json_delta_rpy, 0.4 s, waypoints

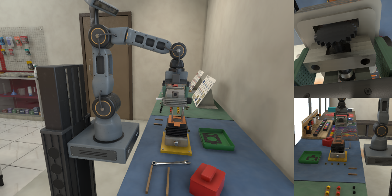R 388 19 293, -1 -1 -100, 100 1 -1, 88. Base. Camera 382 -715 456, -16 96 -25, 99 17 1

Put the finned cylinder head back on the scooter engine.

{"arm": {"position": {"x": 13.6, "y": 68.3, "z": 10.0}, "rotation": {"roll": 0.1, "pitch": 0.1, "yaw": 0.6}, "grip": 0.83}}
